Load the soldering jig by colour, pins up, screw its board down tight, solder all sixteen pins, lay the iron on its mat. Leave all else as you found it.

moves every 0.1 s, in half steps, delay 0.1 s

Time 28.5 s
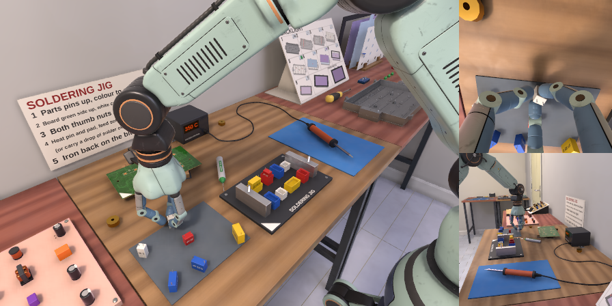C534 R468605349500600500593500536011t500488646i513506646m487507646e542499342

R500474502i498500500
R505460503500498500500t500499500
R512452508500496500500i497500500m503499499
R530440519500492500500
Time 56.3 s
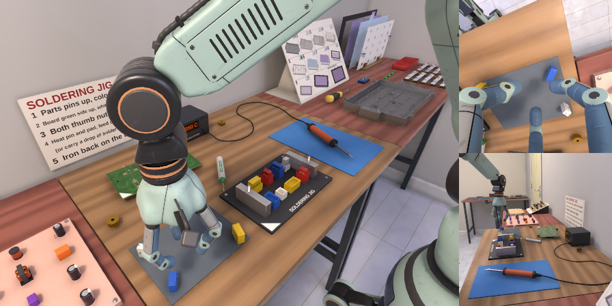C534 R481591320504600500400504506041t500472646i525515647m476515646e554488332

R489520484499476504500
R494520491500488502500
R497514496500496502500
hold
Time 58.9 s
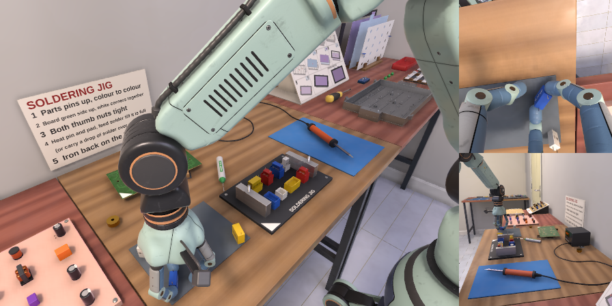C534 R479606317500600500400500491030t500478646i520511647m479512646e547493330

hold
hold
hold
R500492500
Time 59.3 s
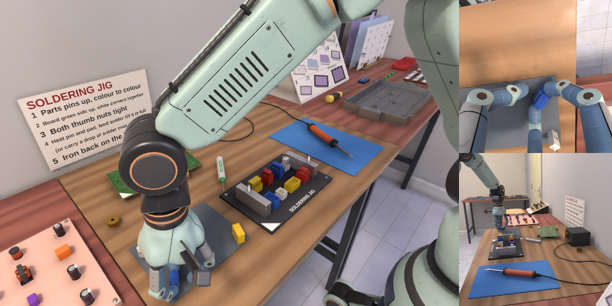C534 R479606317500600500400500491027t500481646i519510646m480511646e547493330

R500480500
R500468502500498500500
R503458504500494500500
R515448516500488500500
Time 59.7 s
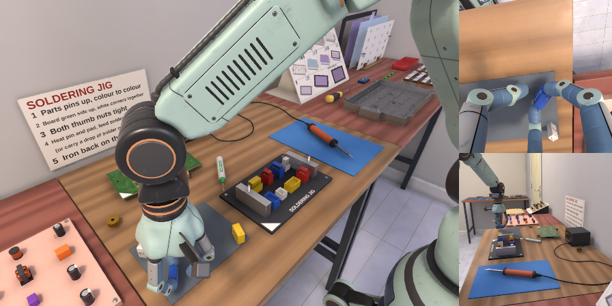C534 R479601317500600500401500489027t500481645i519510646m480511646e549492331

R530438531500480500500
R547446548500474500500
R560468560500474498500
R565486567500476498500
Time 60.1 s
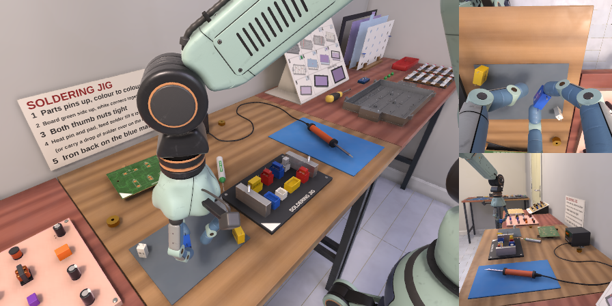C534 R485591323500600500403500476026t500481645i519510646m480511646e560485334

R568496571500476500500
R570500573500474500500
R572500572502474498500
R570500571502474498500
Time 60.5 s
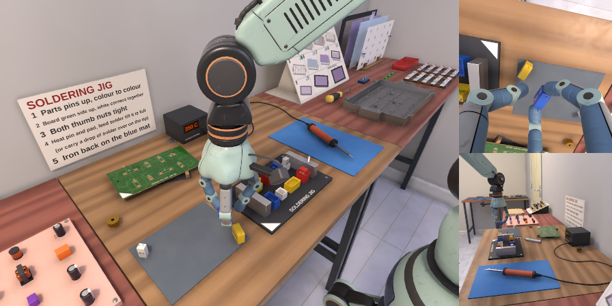C534 R502589340500600499410499456026t500481645i519510646m480511646e573480338

R568500571502474500500
R568500571502476500500
R570504571502478500500
R560512562502478498500
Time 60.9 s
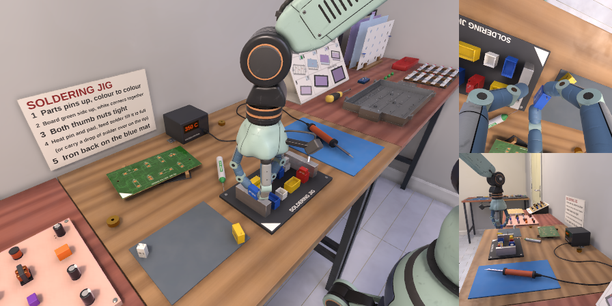C534 R515589354500600500419499442026t500481645i519510646m480511646e584477338

R547524548502480498500
R530530531502484500500
R513528514
R503520504
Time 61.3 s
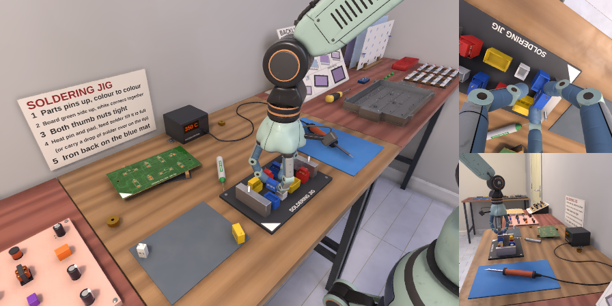C534 R526594365500600500428500430026t500481645i519510646m480511646e587476338

hold
hold
hold
R500508498
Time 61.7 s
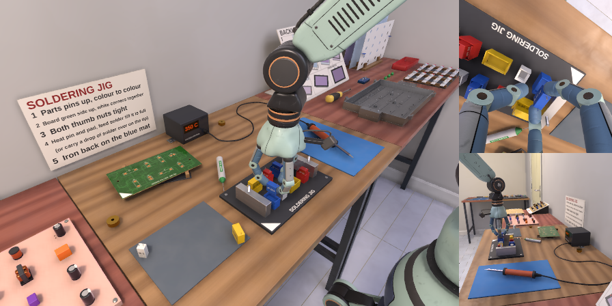C534 R526596365500600500428500430026t500481645i519510646m480511646e586477338

R499518496500500502500
R500520498
R502516500
R500514500
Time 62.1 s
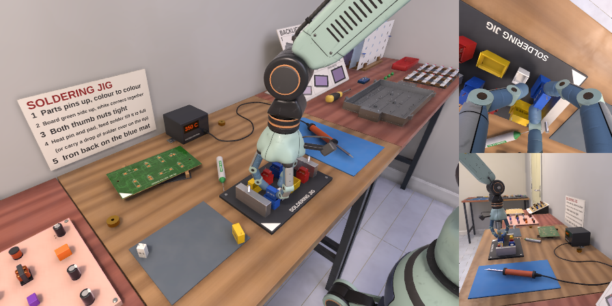C534 R526599364499600500428500430026t500481645i519510646m480511646e584477339

R500512500
R500508500
hold
hold
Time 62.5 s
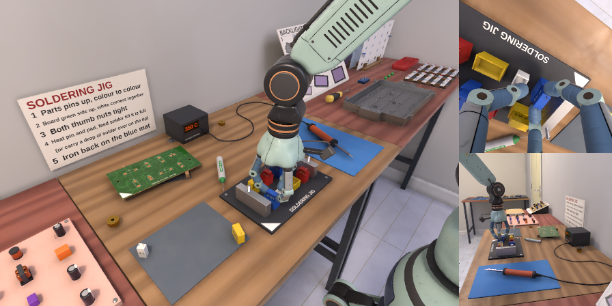C534 R526601364499600500428500430026t500481645i519510645m479511646e583478340

hold
Rt500498500i499500500m501500499
Rt500494501i503503501m498502500
Rt500491501i505504501m496503500
Ri506504501m497503501
Ri505503501
hold
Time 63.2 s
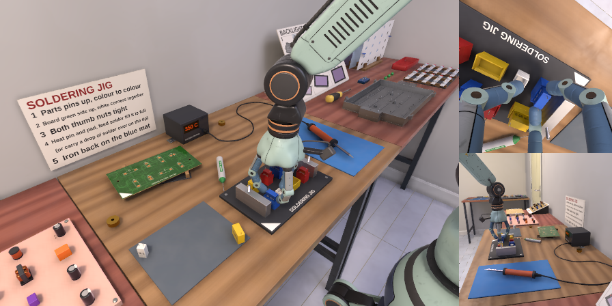C534 R526602364499600500428500430035t500474646i521512646m477513646e583478340

Ri501501500
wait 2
R500498500
R500484500
R496470499500498500500
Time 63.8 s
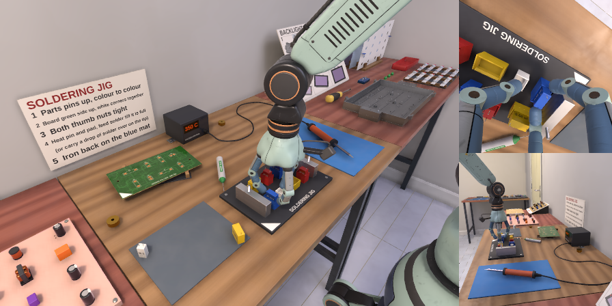C534 R526601364499600500428500430041t500472647i525514647m476514647e583478340

R480456489500490500500
R458450481500482500500
R432460470500478500500
R414480461498478498500
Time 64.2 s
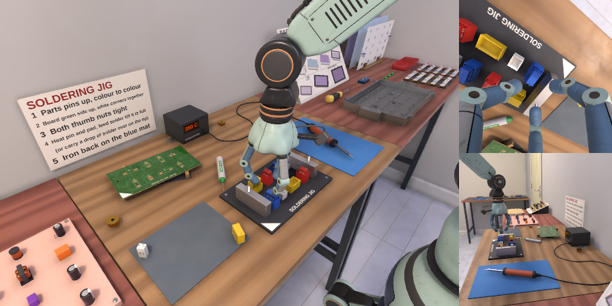C534 R520592362499600501435500424041t500472647i525514647m476514647e586477338

R404494454498476498500
R402500455500474500500
R404500454500474500500
R404500454498474500500
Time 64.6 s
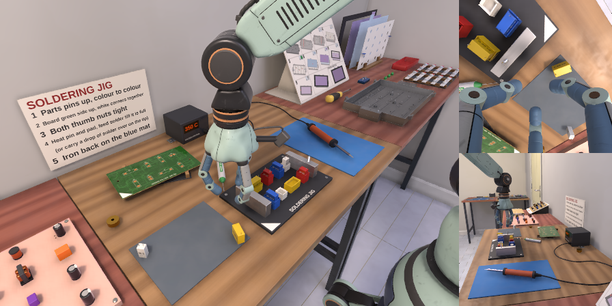C534 R499590352500600501450501413041t500472647i525515647m476514647e573481340

R402502455498474502500
R403502457500476502500
R403502457500476500500
R405504456498478500500
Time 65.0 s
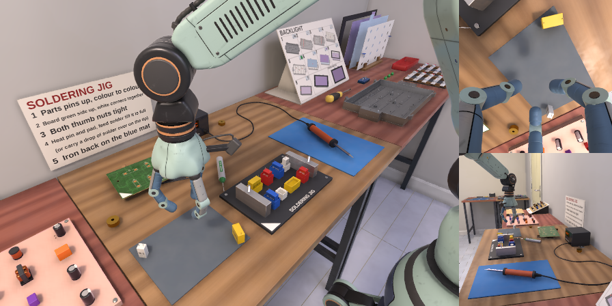C534 R481590344501600500465501406041t500472647i525515647m476514647e557488339

R416510460498478502500
R431516468500478502500
R456520480500486502500
R480522491500494502500
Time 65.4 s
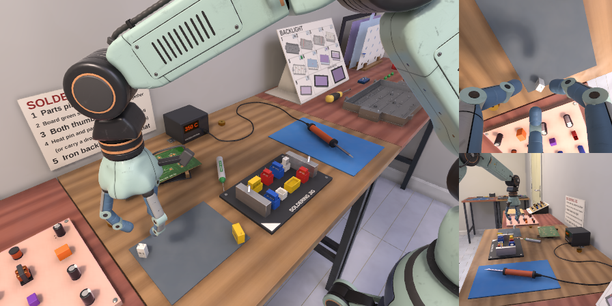C534 R461592334501600500483500401041t500472647i525515647m476514647e542498336

R494514499
hold
hold
hold
R500514500t500505500i496497500m505497500
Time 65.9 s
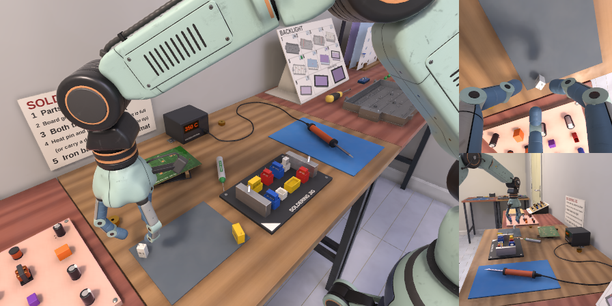C534 R459595334500600500484500401041t500472647i525515647m476514647e539500335

R500530498
R500538498t500505500i496497500
R502536500t500502500m503498499
R502530500t500503499i496498499m504498498
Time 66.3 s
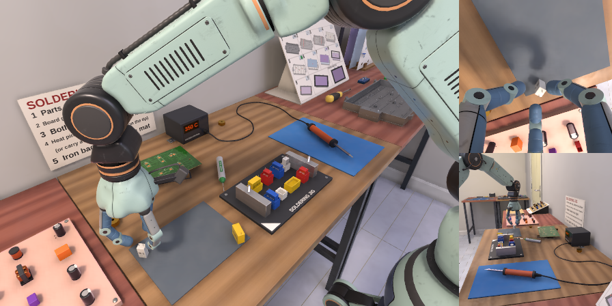C534 R459601334500600500484500401031t500477646i521512647m480511647e538502335

R500524500t500502499i497499499m503498499
R500514500t500502499i497499499m503498499
Rt500499501i500500501m498501501
Rt500499501
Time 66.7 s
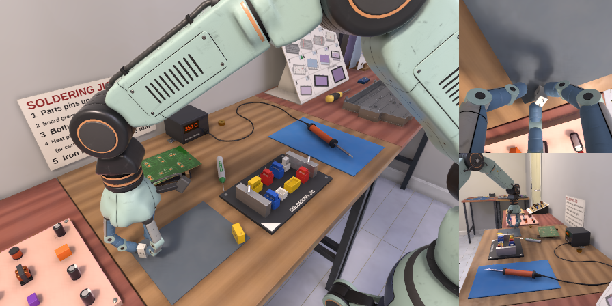C534 R459605334500600500484500401024t500479646i518510646m484509645e536503335

hold
Rt500505500i496497500m503498500
Ri495497500m504498500
Rt500505500i495497500
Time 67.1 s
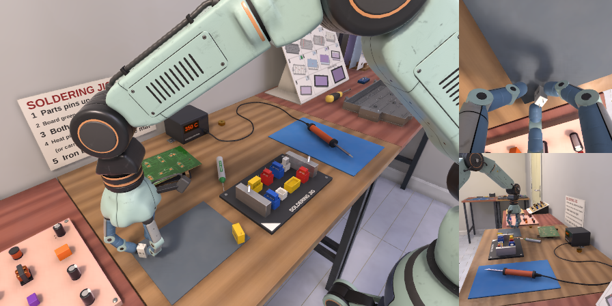C534 R459605334500600500484500401026t500479647i518510647m482510646e536503335

Rt500501500i498499499
Rt500503499i496498498m503498499
Ri496498498m504498499
hold
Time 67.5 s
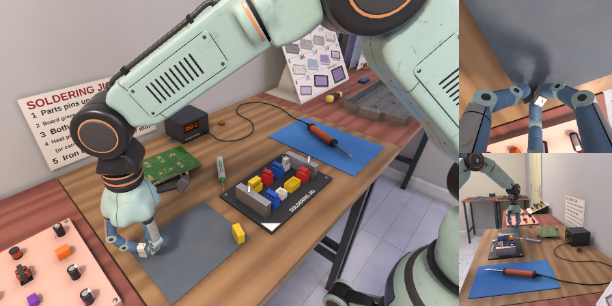C534 R459605334500600500484500401016t500484646i514507646m485508646e536503335

Rm503499499
hold
hold
R500498500
R500486500
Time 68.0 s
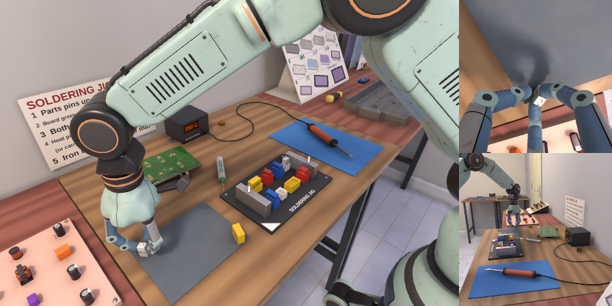C534 R459605334500600500484500401015t500486646i513507646m485507646e536503335

R500472500
R505460503500502500500
R511452506500506500500
R531442517500514498500
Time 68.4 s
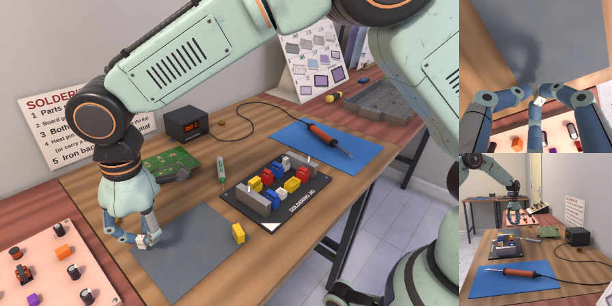C534 R460598334500600500483500401015t500486646i513507646m485507646e538501335

R552438527500520500500
R572456536500522500500
R585478544500520498500
R590492547500520498500
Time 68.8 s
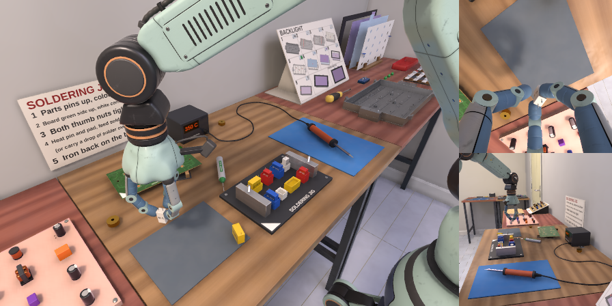C534 R473588340500600500469500405015t500486646i513507646m485507646e550492338

R592498546500520500500
R592500546500520500500
R592500546500522498500
R590500547502522498500
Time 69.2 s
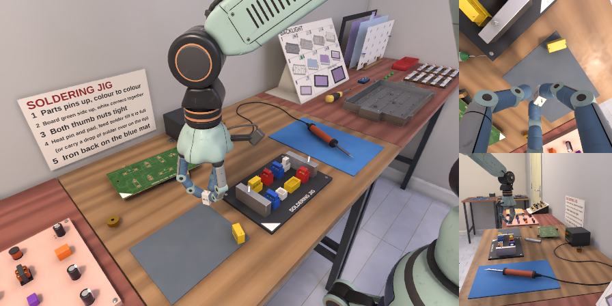C534 R493588351500600500455499411015t500486646i513507646m485507646e566484340

R590500547502520498500
R591498544500520498500
R592500546500520498500
R592504546502520498500
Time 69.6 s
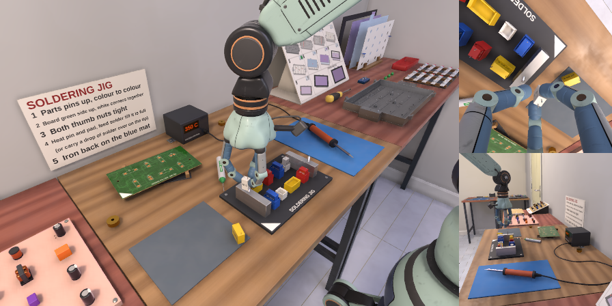C534 R513588360500600499442499419015t500486646i513507646m485507646e580478340

R587508545502520498500
R572524536502518498500
R552538527502516498500
R527536515500510500500
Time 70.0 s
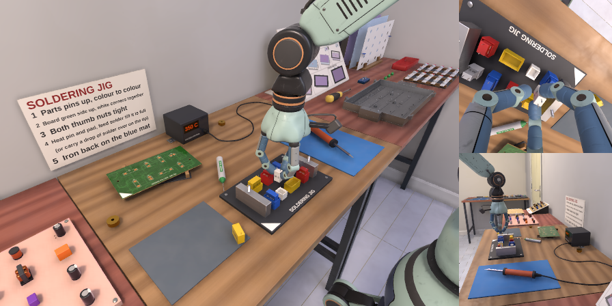C534 R530591369500600500431500428015t500486646i513507646m485507646e590476337

R509526506500504500500
R502514502
R500506500
hold
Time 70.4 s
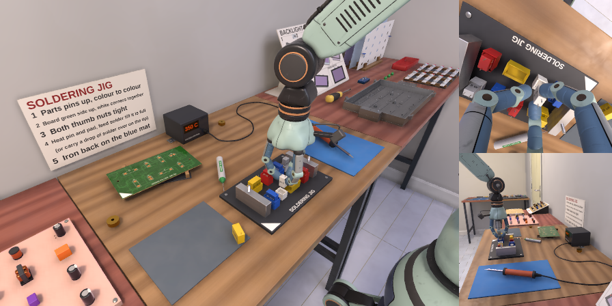C534 R532596370500600500428500430015t500486646i513507646m485507646e588476338

hold
R500506498503500504500
R499514496505502507500
R500516498503502508500
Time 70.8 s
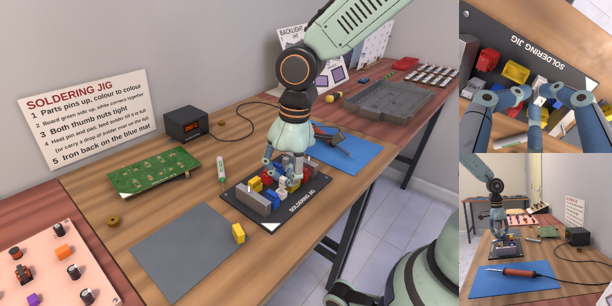C534 R532597370499600501428500430015t500486646i513507646m485507646e588476338

R500514500
R500512500
R500512500502500500500
R500510500
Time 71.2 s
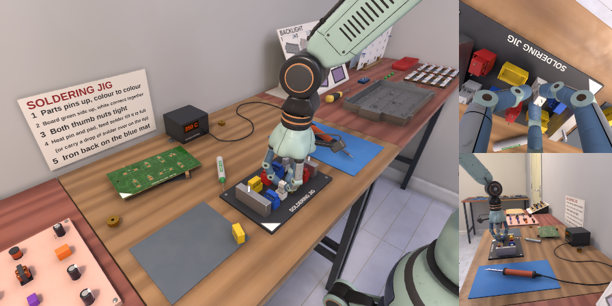C534 R532600370496600502428499431015t500486646i513507646m485507646e587477338

R500508500
hold
R500502500
hold
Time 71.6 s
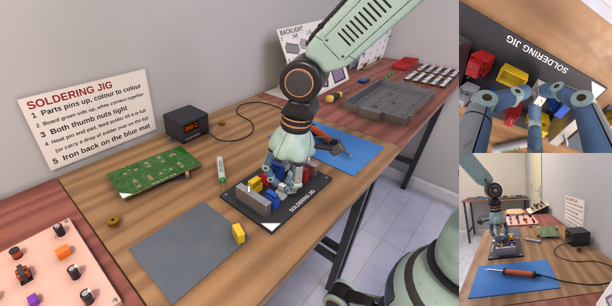C534 R532602370496600503428499431015t500486646i513507646m485507646e586477339

hold
hold
Rt500498500i499501499m501500499
Rt500495501i503503500m498502500
Rt500493501i505504500m496503500
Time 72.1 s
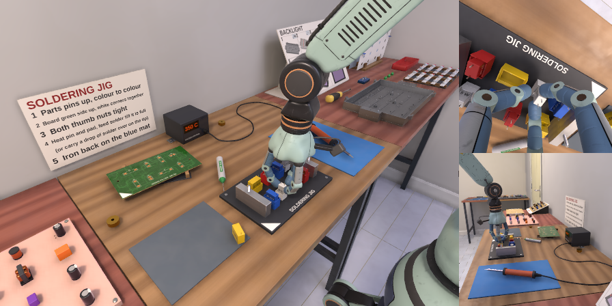C534 R532602370496600503428499431016t500485646i514507646m485507646e586477339

Ri505504501m496504501
Rm497502500
hold
hold
hold
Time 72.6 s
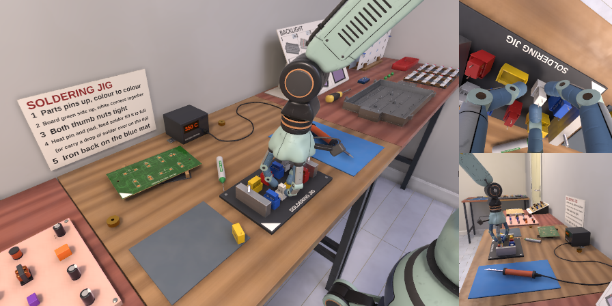C534 R532602370496600503428499431028t500478647i519511647m481511646e586477339

hold
R500498500
R500486500
R498472498500498500500
R492464491503488495500
R489466486507476493500
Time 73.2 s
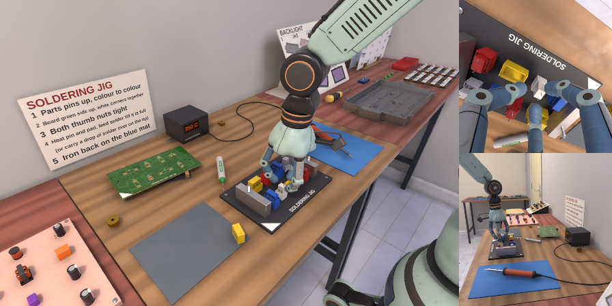C534 R531598370496600503429500430028t500478647i519511647m481511646e588476337

R485470484508468490500
R485478482510466490500
R482484481510466490500
R480488477513466492500
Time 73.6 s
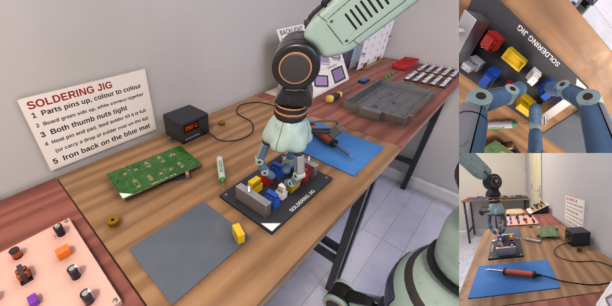C534 R529592366502599510447510416028t500478647i519511647m481511646e591476336

R475492472513464492500
R472494467513466494500
R469496465513466494500
R467498463511466496500
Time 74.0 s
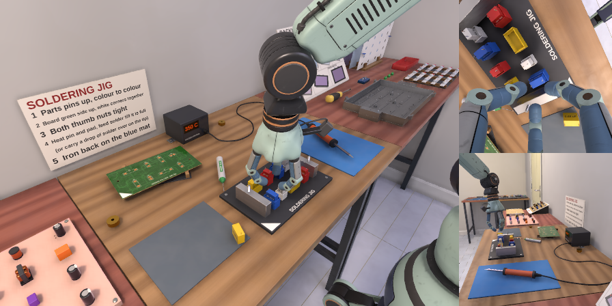C534 R523590360504598521472521406028t500478647i519511647m481511646e589476337

R467500461511468496500
R467502461514468498500
R467502461514466498500
R471504463514466499500
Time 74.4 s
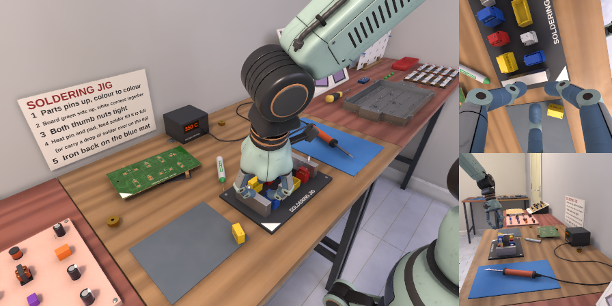C534 R516590353500595532496532405028t500478647i519511647m481511646e584477337

R474504468514466499500
R479506473513466502500
R482508477513466502500
R484512479513468502500
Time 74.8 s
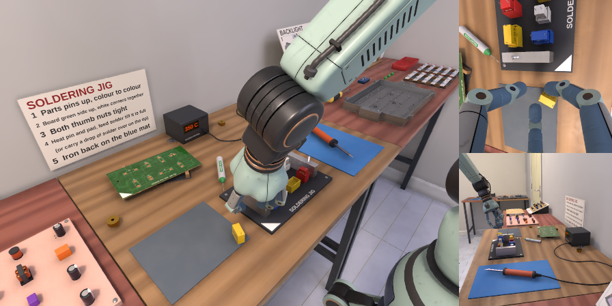C534 R510591346491591540520541411028t500478647i519511647m481511646e580478336

R487516484511476502500
R492518491504486501500
R497512496
R500504500500500502500
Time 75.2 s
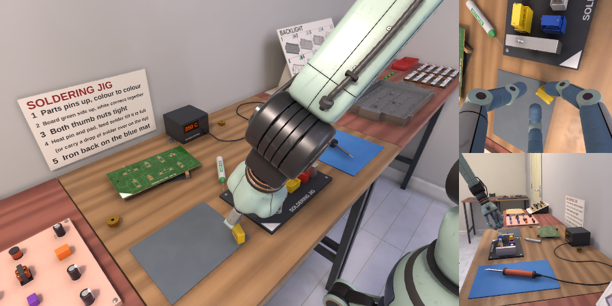C534 R507594343484589544533547418028t500478647i519511647m481511646e577478334

R500500500
R500500500500500500500
hold
R500502500
R494508499
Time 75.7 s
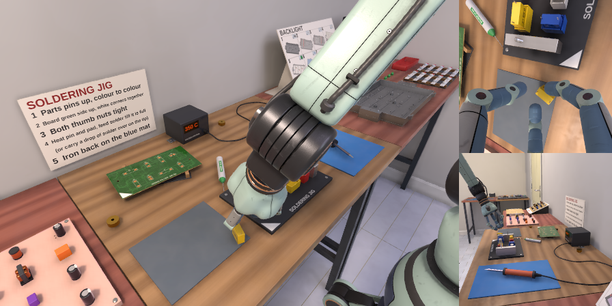C534 R507594343483588544533547418028t500478647i519511647m481511646e577479334

R488518500
R486526501
R484530499
R489530498
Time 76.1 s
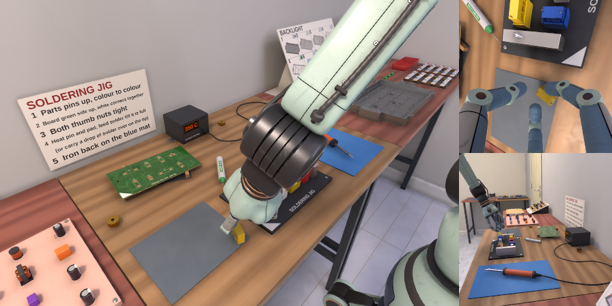C534 R506597343483588544533547418028t500478647i519511647m481511646e573480334

R496526499
R500520500
R500518500
hold
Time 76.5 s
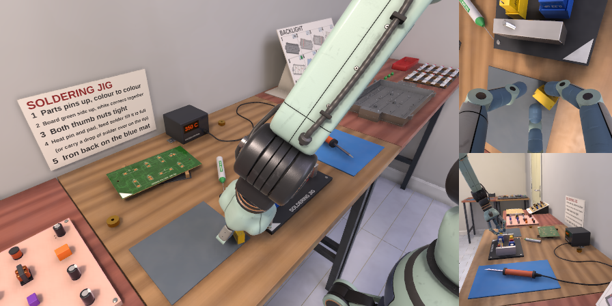C534 R504603343483588544533547418028t500478647i519511647m481511646e567482333

hold
hold
Rt500505500i496497500m504498500
hold
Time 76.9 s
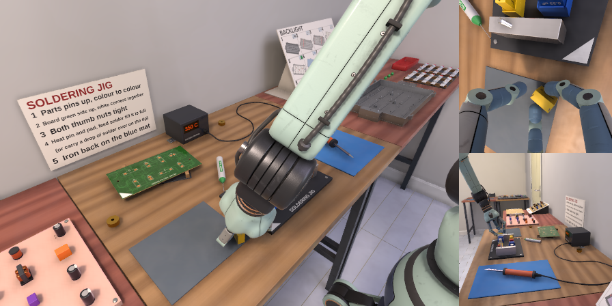C534 R504605343483588544533547418028t500478647i519511647m481511646e566482333

Rt500505500i495497500m504498500
Rt500501500i499499500m501500500
Rt500503499i496498498m504498499
Rt500503499i496498498
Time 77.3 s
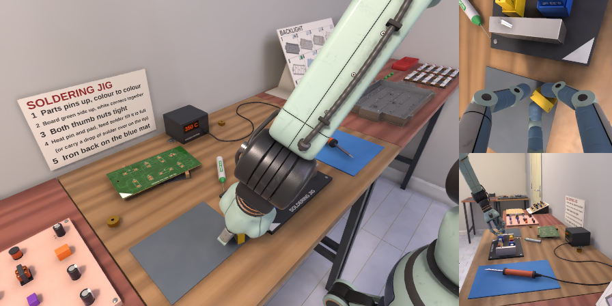C534 R504605343483588544533547418018t500484647i515508647m484509646e566482333

hold
hold
hold
hold
R500492500
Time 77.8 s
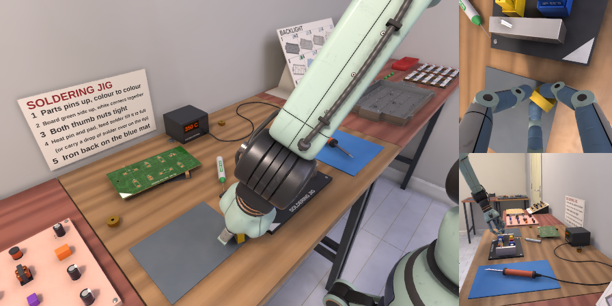C534 R504605343483588544533547418015t500486646i514507646m486508646e566482333

R500480500
R503464504500504500500
R505454507500512500500
R510452512500522500500
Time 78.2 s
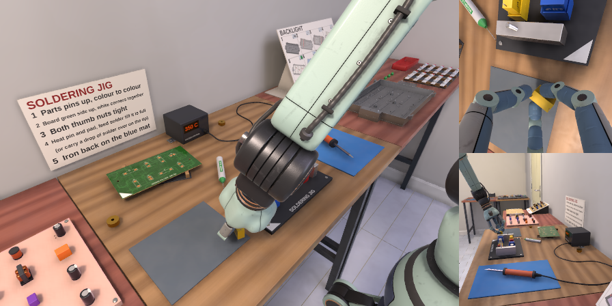C534 R504600343484588544532547418015t500486646i514507646m485508646e570481333

R515456516502530500500
R522464522502534500500
R528474530500536498500
R535482536500538500500
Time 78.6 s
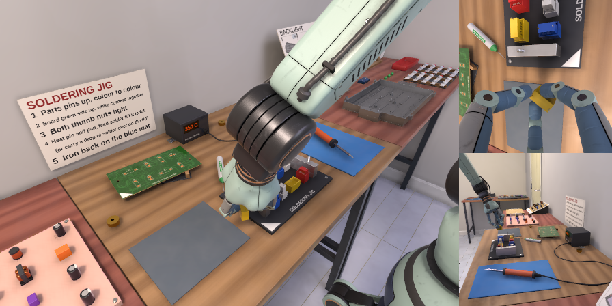C534 R507591347493588547515547413015t500486646i514507646m485508646e575479334

R542490543500536500500
R547494546500536500500
R547498546500538498500
R545500545502538498500
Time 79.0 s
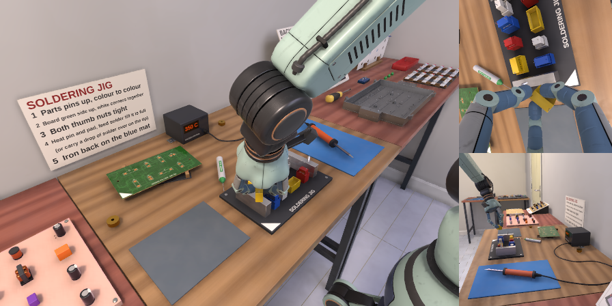C534 R517588356505588546490547412015t500486646i514507646m485508646e580478336

R543500545502538500500
R545500547500536500500
R550500552500536500500
R548502550502536500500
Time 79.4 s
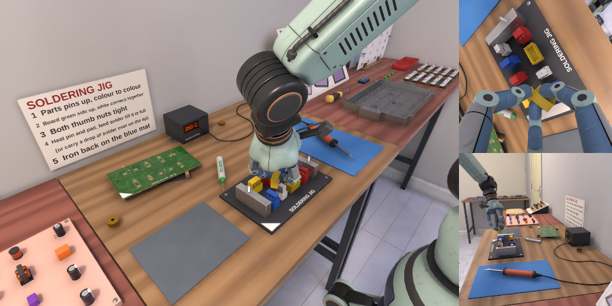C534 R527588366518588543466547418015t500486646i514507646m485508646e582478337

R543506545502536498500
R537512538500536498500
R530522531500536500500
R520526521502526500500
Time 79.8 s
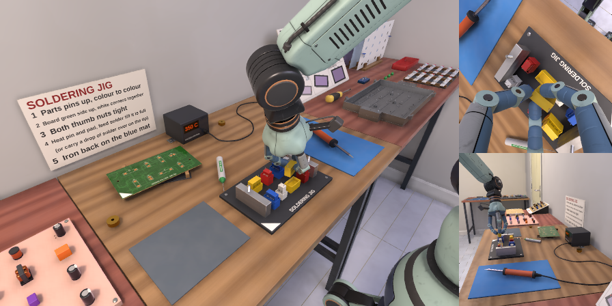C534 R537590375530588536445547431015t500486646i514507646m485508646e582478339

R510528510502512500500
R503520504
R500510500
hold
